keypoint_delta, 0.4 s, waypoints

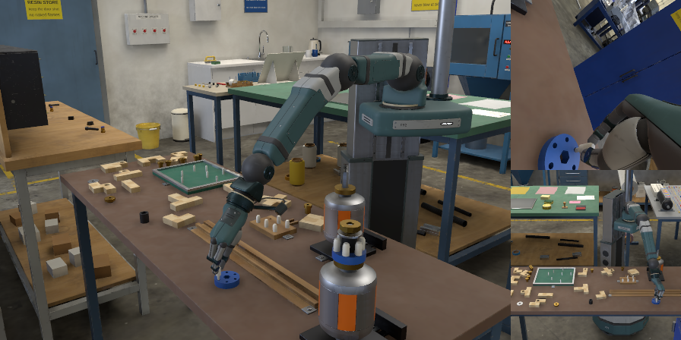R -92 522 968, -26 96 8, -45 -4 -89, 0, tips 15 37 124, 16 59 125, 7 44 63. Base. Camera 569, -1 29 96, 100 2 0

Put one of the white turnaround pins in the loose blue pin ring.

R500510500t502511496i502489496m500500500 B500500500
